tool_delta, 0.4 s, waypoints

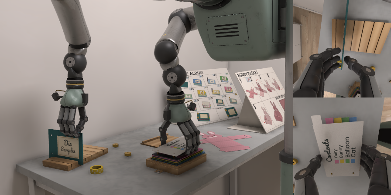R 91 312 1035, 2 100 6, 74 2 -67, 97, tips 0 -62 145, 23 53 147, 0 53 146, -23 53 146. L -254 257 1060, -6 99 -8, 51 10 85, 9, tips 0 14 145, 23 -13 146, 0 -13 147, -23 -13 147. Base. Camera 376, -1 14 99, 100 4 0

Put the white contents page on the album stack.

R500500507500501500485t500511501i500495501m500495500r500495500 L500500499500499498499t500499500i500501500m500501500r500501500 B500500500
